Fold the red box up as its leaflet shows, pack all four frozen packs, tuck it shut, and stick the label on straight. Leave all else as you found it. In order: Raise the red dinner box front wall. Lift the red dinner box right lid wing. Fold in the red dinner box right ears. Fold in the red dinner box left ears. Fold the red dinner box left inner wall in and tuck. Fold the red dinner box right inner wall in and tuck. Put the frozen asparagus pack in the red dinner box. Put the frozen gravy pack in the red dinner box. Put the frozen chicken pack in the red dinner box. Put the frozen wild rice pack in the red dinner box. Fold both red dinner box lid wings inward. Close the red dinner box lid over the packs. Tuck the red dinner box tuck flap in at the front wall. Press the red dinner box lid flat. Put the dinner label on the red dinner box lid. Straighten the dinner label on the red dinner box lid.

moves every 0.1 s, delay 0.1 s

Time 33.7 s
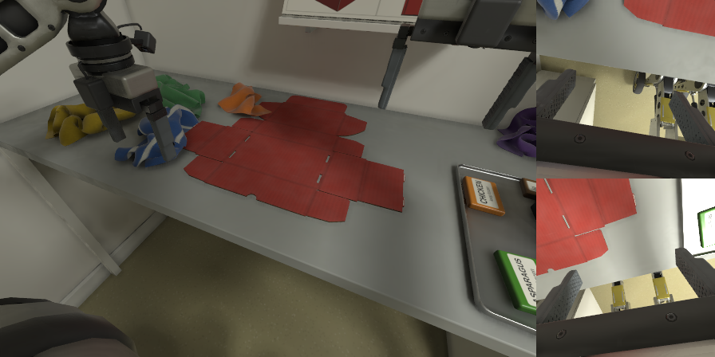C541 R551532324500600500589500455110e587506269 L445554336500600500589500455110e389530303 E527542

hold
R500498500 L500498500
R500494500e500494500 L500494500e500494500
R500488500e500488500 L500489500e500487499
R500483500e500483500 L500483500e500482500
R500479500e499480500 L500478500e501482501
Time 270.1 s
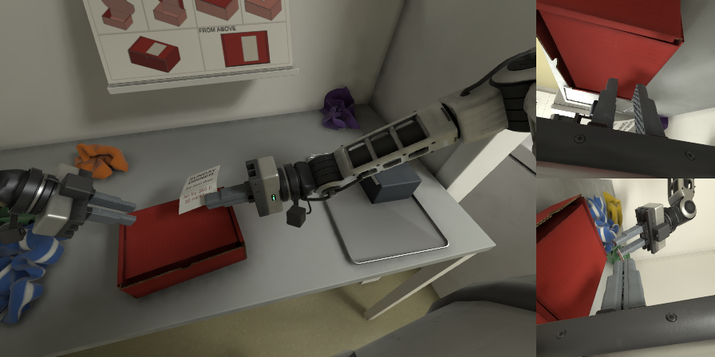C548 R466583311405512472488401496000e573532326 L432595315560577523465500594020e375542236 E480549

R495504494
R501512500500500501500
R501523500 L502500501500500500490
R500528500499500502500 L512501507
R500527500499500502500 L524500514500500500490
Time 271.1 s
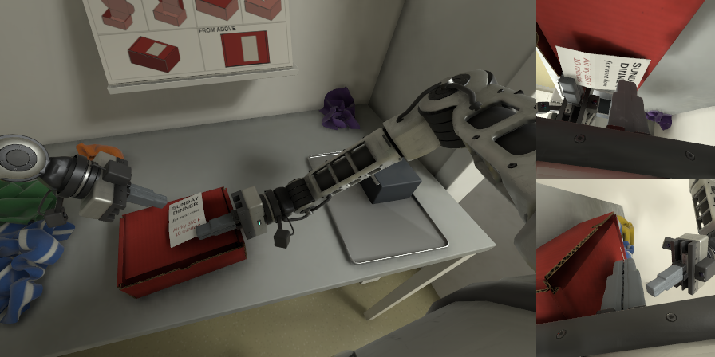C548 R463602308407509465491400496000e564545326 L446595323560577523465500594000e379543247 E480549

L517525506
L513523505
L505514502
L501510500
L501509500
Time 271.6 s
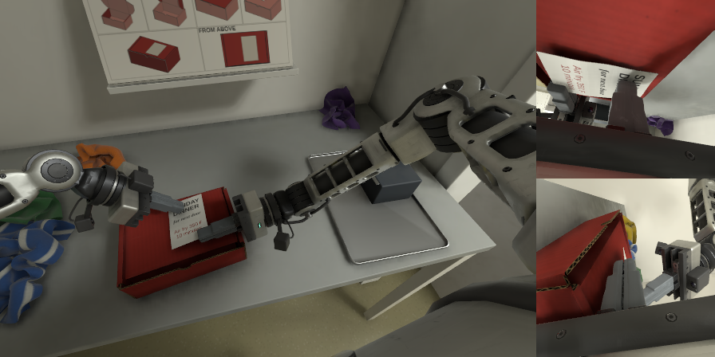C548 R464603308407509465491400496000e564545326 L451604325560577523465500594000e383548251 E480549

L500507500
hold
L500507500
hold
R500500500500500500514
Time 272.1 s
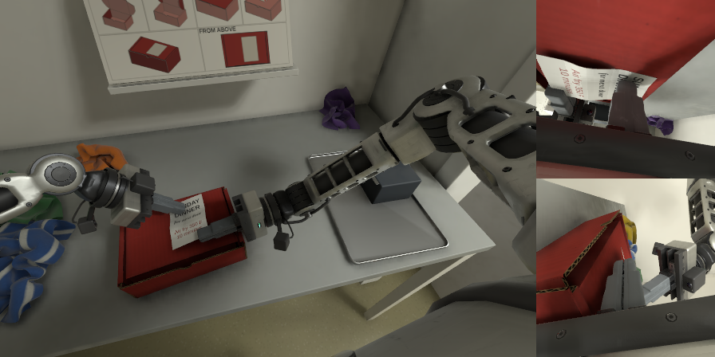C548 R463603308407510465491400496000e564545326 L451605326560576523465499594000e383549251 E480549

R500500500500500500510 L500506500
hold
hold
R501501500
R504501495
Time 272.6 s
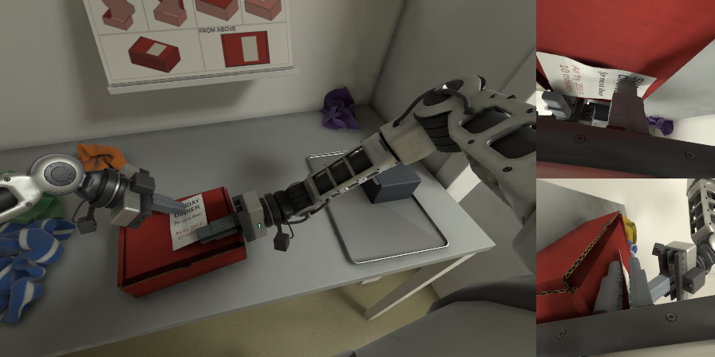C548 R463603308407510465491400496010e564545326 L451605326560576523465499594000e383549251 E480549

R508501490
R510501488
R512500489
R523498498
R533496510500500499490
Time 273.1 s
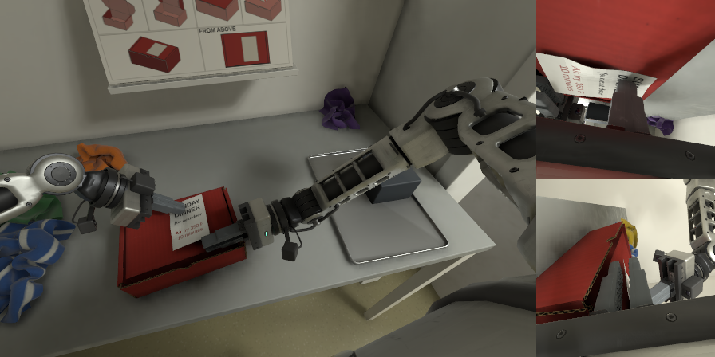C548 R469603303407510465491400496010e571544325 L451605326560576523465499594000e383549251 E480549

R528494525503500491500
R517495532506499483500
R507503523505499487500
R502511509
R501515502
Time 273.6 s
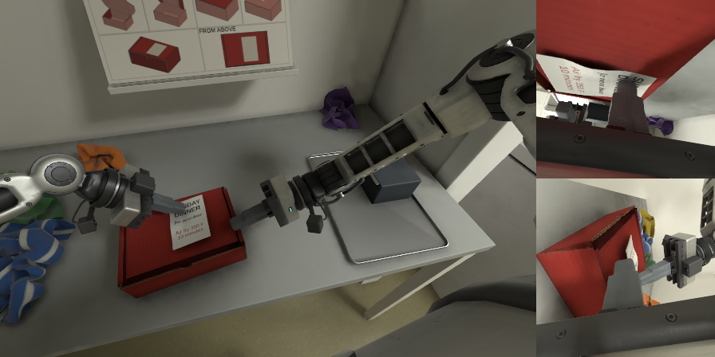C548 R480602314410528466474404490000e574532326 L451605326560576523465499594000e383549251 E480549

R501514502 L500505501
R501510502 L498505506
L497505509
L500505501
R501509501501501497500 L505506488
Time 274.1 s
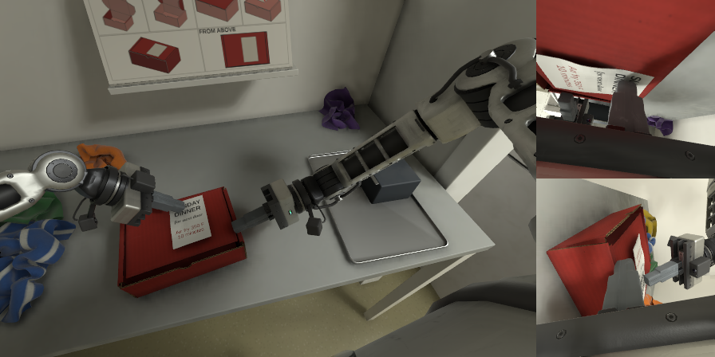C548 R480605314410525465477403490000e573534326 L450605327560576523465500594000e383549252 E480549

L508506478
L509506475499500500500
L510506475
R501509502 L511506474e494497490
L511506474
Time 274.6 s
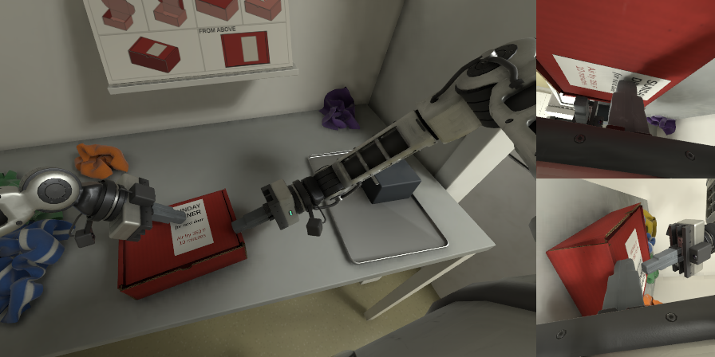C548 R480605314410525465477403490000e573534326 L454605318559576526463497593000e380548245 E480549

L512506474
L512506474
R500509502 L511506476
L508505483
hold
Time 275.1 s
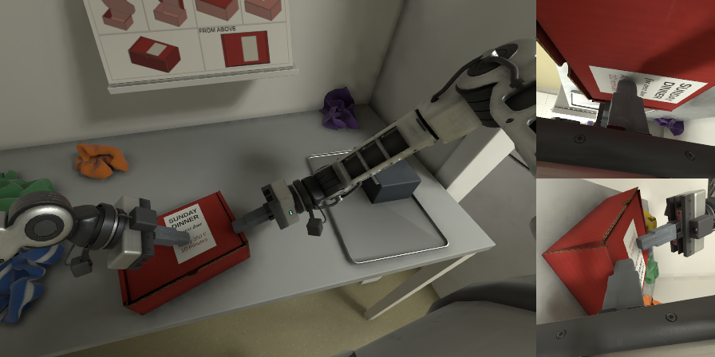C548 R480605314410526465477403490000e573534326 L458605306559576525464497593000e378547241 E480549

hold
hold
L502497502500491501517
L504490507501483501540
L506488518502488501540
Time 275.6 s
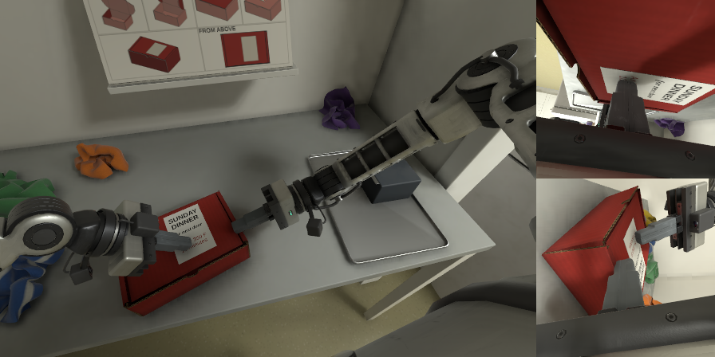C548 R480605314410525465477403490000e573534326 L459604306556577531456497590027e377547240 E480549

L508493525501496500540
L511500526
L513506520e512503522
L509511512
L502513504
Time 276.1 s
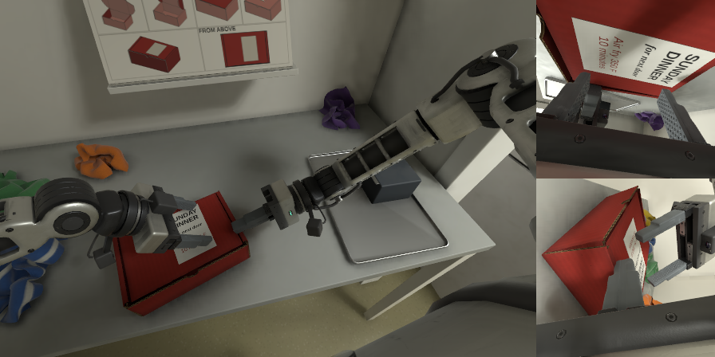C548 R480605314410525465477403490000e573534326 L465604317554576535449496586079e382549250 E480549

L492509496
L482505491
L477505488499500502500
L476505487
L476505486
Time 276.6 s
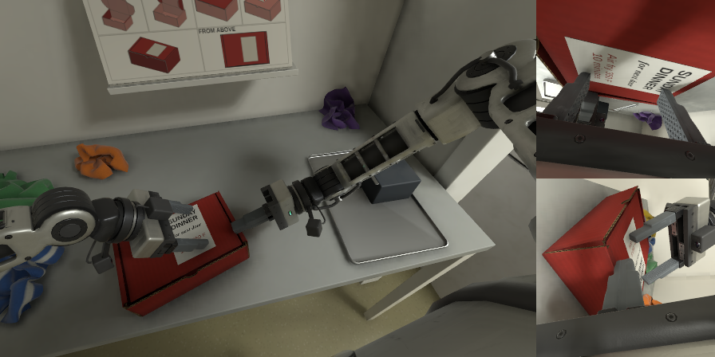C548 R479605314410525465477403490000e573534326 L459605314555575536448496586079e379548243 E480549

L477505487
L484505491
hold
hold
hold
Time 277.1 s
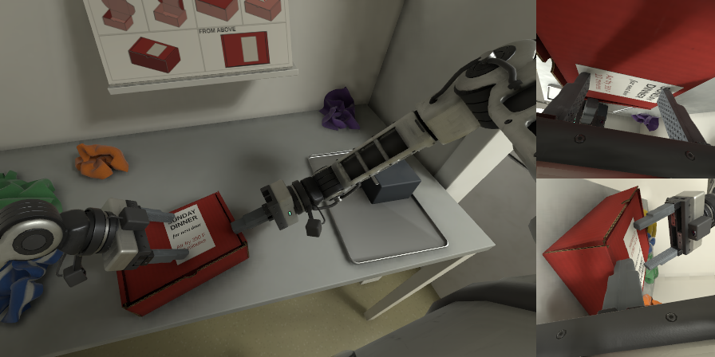C548 R479605314410525465477403490000e573534326 L453605310555576536449496586079e376547237 E480549

L493485497
R502506502500501497515 L488467494500502503500e492479491
R503492503 L485461491502505504500
R505477504500501497538 L482468486502508506500
R515474505 L476473482502509507500
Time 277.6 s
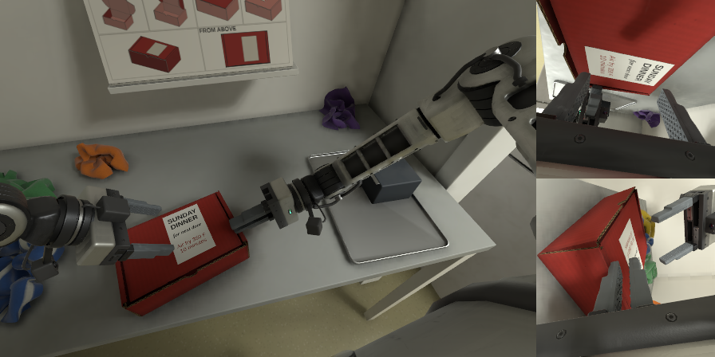C548 R480601314410526465476403490028e576529325 L447592306553578534453493588079e373538231 E480549

R527477504500500499522 L470476477502509507500
R540482503 L464479472502509506500
R547488503 L458483468502509506500
R532495502 L453489463502509507500
R511499500 L453494462502509506500
